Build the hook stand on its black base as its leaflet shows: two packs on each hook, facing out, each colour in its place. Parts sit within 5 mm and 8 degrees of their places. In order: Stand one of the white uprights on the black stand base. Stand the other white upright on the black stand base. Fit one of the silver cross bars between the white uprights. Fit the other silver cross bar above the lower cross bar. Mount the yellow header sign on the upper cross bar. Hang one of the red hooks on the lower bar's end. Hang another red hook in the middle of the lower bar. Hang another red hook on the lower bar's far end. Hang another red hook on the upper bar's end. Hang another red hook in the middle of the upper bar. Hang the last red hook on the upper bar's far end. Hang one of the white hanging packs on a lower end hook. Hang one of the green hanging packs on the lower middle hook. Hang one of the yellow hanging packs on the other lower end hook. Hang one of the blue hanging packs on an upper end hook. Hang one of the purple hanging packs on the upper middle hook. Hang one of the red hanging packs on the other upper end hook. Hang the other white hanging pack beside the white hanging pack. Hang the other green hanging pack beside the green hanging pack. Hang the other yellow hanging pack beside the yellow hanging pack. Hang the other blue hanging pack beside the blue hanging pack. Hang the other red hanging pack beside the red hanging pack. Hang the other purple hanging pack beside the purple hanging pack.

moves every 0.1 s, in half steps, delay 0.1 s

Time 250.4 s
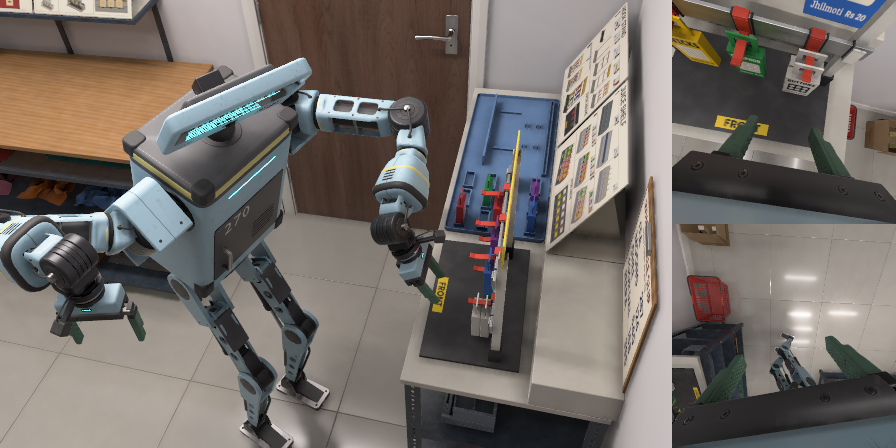C545 R365762445500600499400500502110e304728486 L529835520549586487471501404070e520767599

L541492600e520488603
L543492603e512490609
L545492602e505494609
L546492603e497494612
L543498606e490500613
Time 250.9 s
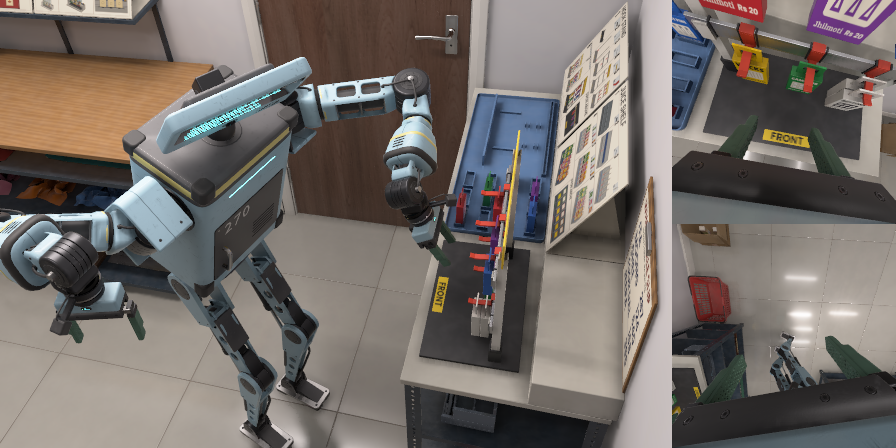C545 R365761445500600499400500502110e303728486 L540833549548587487471501404070e524764626

L543492603502502499500e482500609
L543494606e474502608
L541496607e467506605
L538496607e459508604
L534502607e453514596
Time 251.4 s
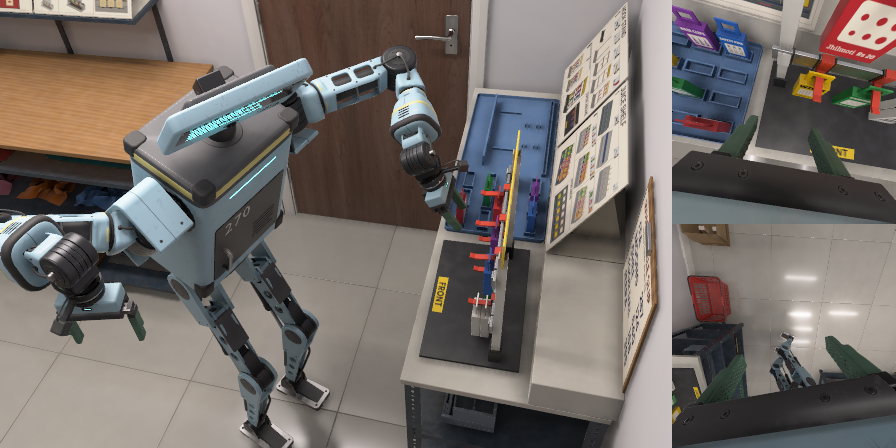C545 R365762445500600499400500502110e304728486 L551831578548587486470501405070e518764656

L534502607e446516594
L534504607e441520588
L534504607e439518579
L535502609500500500500
L536502603
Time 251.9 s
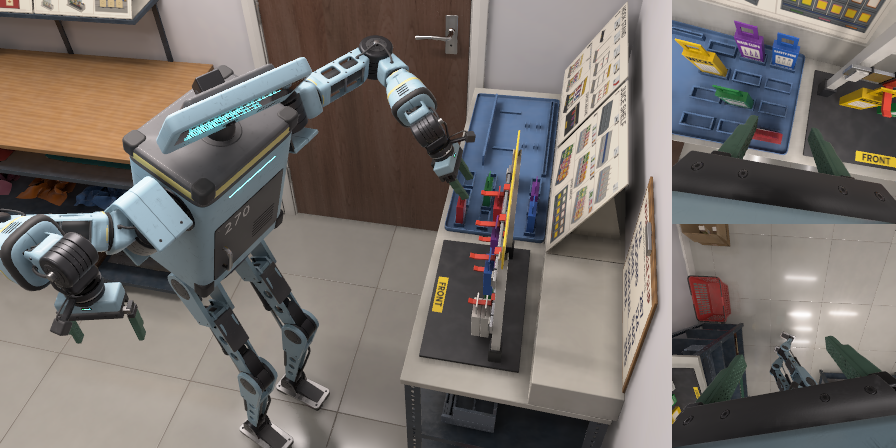C545 R365761445500600499400500502110e304728486 L559832607548587486470501405070e503769681

L534502595
L530504580
L531518557
L533534533
L528542511
